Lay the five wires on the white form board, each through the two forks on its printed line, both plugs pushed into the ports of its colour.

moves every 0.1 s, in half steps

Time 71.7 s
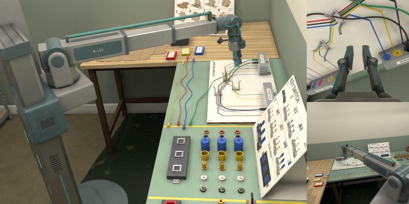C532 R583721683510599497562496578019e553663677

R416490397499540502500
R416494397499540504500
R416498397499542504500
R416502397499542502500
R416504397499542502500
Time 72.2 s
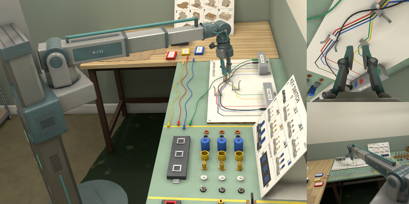C532 R564720660507600494584497555019e535662658

R416508397499540502500
R416512397499540502500
R416516397499540502500
R415518399499540502500
R416518397501540503500
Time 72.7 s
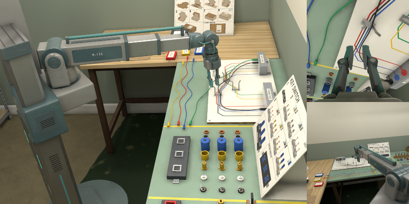C532 R546723640504600492596498529019e517664639

R416520397501540503500
R416520397501540503500
R417520399499542502500
R417520399499542502500
R419520400500540500500
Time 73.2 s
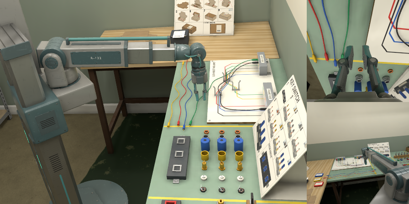C532 R525727616500600493600499495019e500668620

R422518403500538500500
R436516420499530502500
R452512442499524502500
R473506468
R488502486
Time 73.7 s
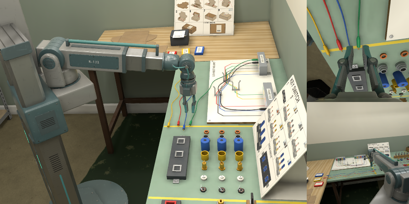C532 R512731600498600493596500473019e488670606

hold
hold
hold
hold
R501520496
R502540492
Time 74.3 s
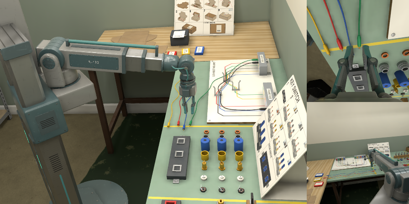C532 R512732599498600493596500473019e488671606

R503556491502502501500
R502560492
R501556496
R501548498
R500530500
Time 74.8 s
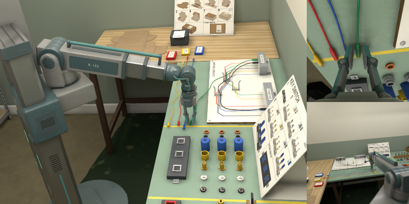C532 R512744598498600494596500472019e489681604

R500514500
hold
hold
R500500500500500500481
hold
hold
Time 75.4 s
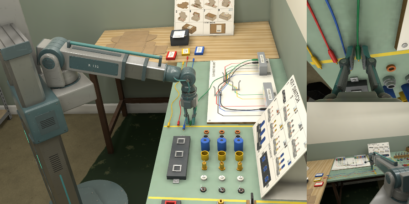C532 R512745598498600494596500472011e489683604

hold
hold
hold
hold
hold
R499476504
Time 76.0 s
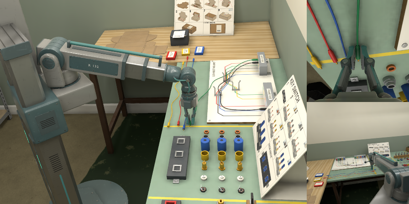C532 R512745598498600494596500472010e489683604

R496450511
R493414521498502499500
R493392529498506499500
R490378537496510499500
R489376541497512497500
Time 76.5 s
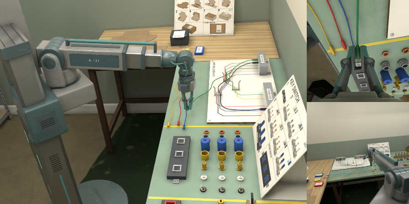C532 R511724603498600492595499468010e487667609

R488374542497512497500
R488374542496512499500
R490374543496514499500
R490374543496514499500
R492374544496514499500
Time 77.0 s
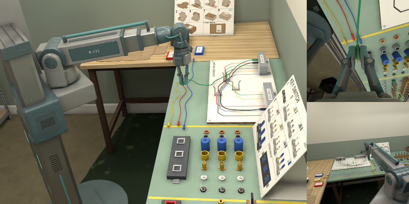C532 R508696613499599490591496459010e484644618

R493372542498514499500
R498372537497514501500
R506372533496512501500
R515378524496512501500
R527386515496512501500
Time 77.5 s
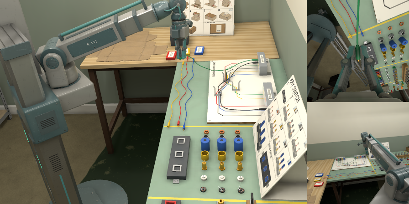C532 R509669620498599487587495450010e486621626

R547402497497510501500
R567420482497508501500
R587442472499506504500
R599460474498502506500
R608486485498494506500
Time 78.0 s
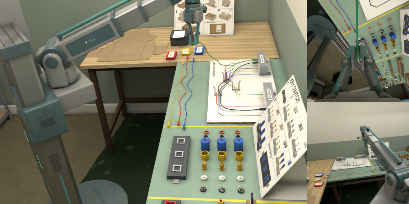C532 R526654616495599486585497447010e502606624

R611508496498486506500
R613520501499474504500
R612522499501466503500
R613522497502460501500
R611520494504458499500
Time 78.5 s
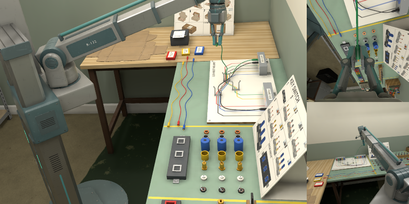C532 R551658615495599485594499467010e527608623

R609522494504456499500
R607520493504456499500
R605520495503454499500
R602522496503454499500
R600524497502456501500
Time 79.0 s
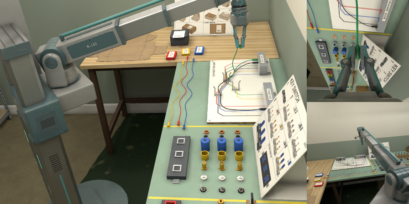C532 R574663613500599487600500501010e548611621

R592528501502456501500
R577538509502456501500
R560550517502456501500
R541562524502456501500
R527572528500454500500
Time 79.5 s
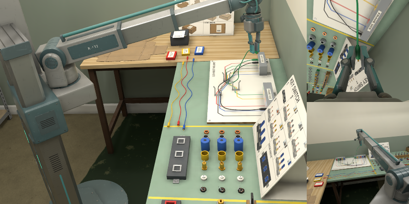C532 R589673616503599489594501534010e562619621

R515578532502454501500
R510582535502454501500
R505584535502456501500
R503588537502456501500
R502590539502456501500
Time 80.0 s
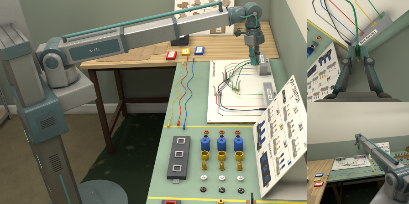C532 R591690623506599491579501562010e563635627

R500592538502456501500
R500590538502456501500
R498592539504456501500
R498592539503454503500
R498592539501454503500
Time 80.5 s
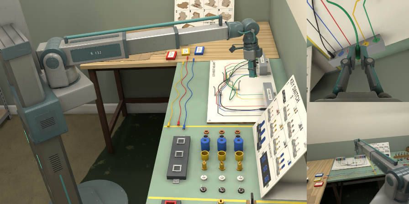C532 R591712632507600496550500587010e562653632

R500592538501456503500
R502590539502458501500
R510582535502462501500
R520570530502468501500
R528556524500474500500
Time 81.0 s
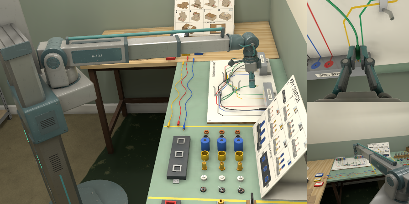C532 R593730640507600499523500597010e564670638

R530542518500482500500
R522526511500488500500
hold
hold
hold
R505500497
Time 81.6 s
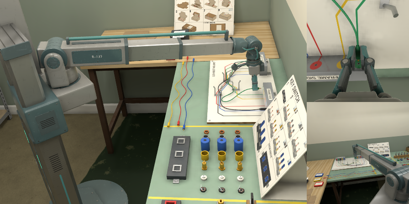C532 R597735642507600499516500599010e568675639

R511500497
R518500497
R522500497
R525500495
R528500497
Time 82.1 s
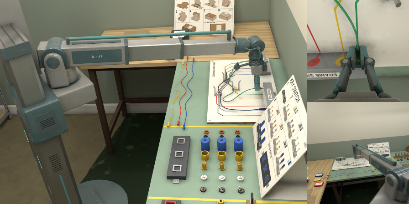C532 R600735641507600499516499599010e572675639

R529500495
R531500495
hold
hold
R513500498
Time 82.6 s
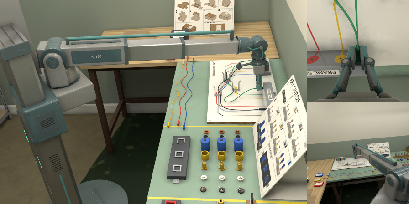C532 R602735641505600500516500599010e575675639

R505500497
R500500500
R496500499
hold
hold
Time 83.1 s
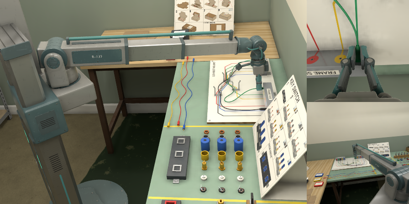C532 R602735641507600500516499599010e573675639

R496500499500502500510
R496500499500502500509
hold
hold
hold
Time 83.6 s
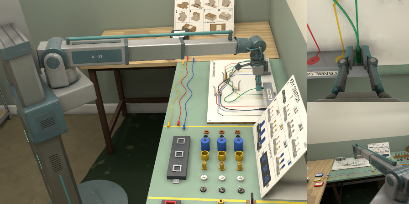C532 R601735641507600500516499599019e572675639

hold
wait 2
R497480501500498500500
R494460506500496500500
R479444527499488502500
R460444552499480504500
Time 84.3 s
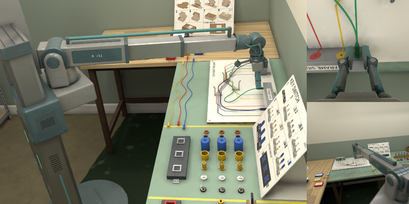C532 R600729642507600500514499599019e571670640

R444450574499472504500
R436458586501468504500
R432466591501466504500
R430472593500464506500
R429478595498464506500
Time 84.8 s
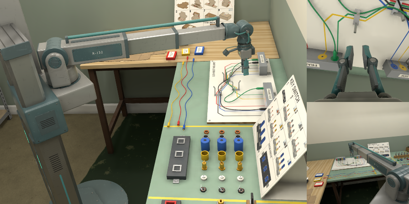C532 R587720661503600500490500599019e560662656

R429484595499464504500
R430494593499464504500
R434500586501466504500
R447504571501472504500
R462504553499480504500
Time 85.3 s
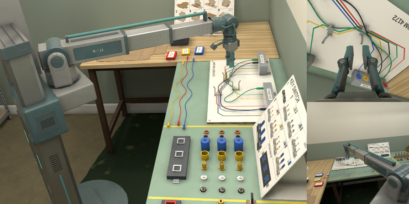C532 R572718681500600500464500593019e548661673

R478502529499488502500
R489500513
hold
R500500500
hold
R499500502
